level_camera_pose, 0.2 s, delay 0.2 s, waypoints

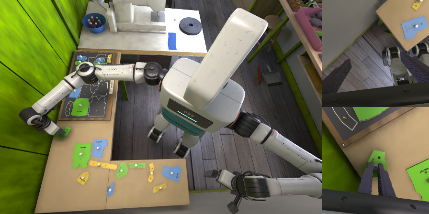R -499 918 227, 0 100 0, 82 0 -57, 12. L 335 759 -36, 0 100 0, -86 0 51, 128. Base. Camera 958, 8 91 40, 100 -9 0
R375729307500600500582500443012 L584690241500600500414500551128 B500500500

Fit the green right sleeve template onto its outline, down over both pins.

R382720319500600500589500454009
